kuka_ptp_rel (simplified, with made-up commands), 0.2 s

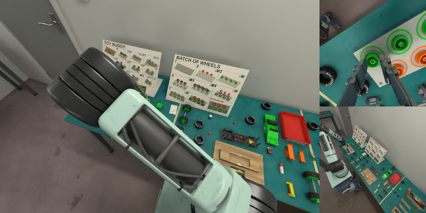R joints -82 53 -21 102 19 28 67, 268 439 48, 12 -4 -99, 26 97 0, 31. Torso joints 402. Base. Camera -13 160 767, 53 20 -82, 35 -94 0

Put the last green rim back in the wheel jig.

PTP_REL {A1 0.26, A2 0.91, A3 0.38, A4 -0.30, A5 0.21, A6 -0.64, A7 -0.05}
GRIP(23.7)
